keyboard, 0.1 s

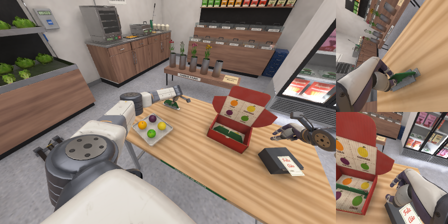R 528 462 332, -24 93 27, 72 -2 69, 14, tips 15 27 124, 15 67 125, 7 44 74, -10 40 66, -21 39 59. L 43 578 758, -33 93 19, -39 5 -92, 0, tips 15 -38 124, 17 -51 125, 7 -43 71, -10 -41 63, -21 -39 57. Base. Head 43 42. Camera 630, 0 67 74, 100 0 0

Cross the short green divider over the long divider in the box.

R> x1 L> middle 0 0 -1
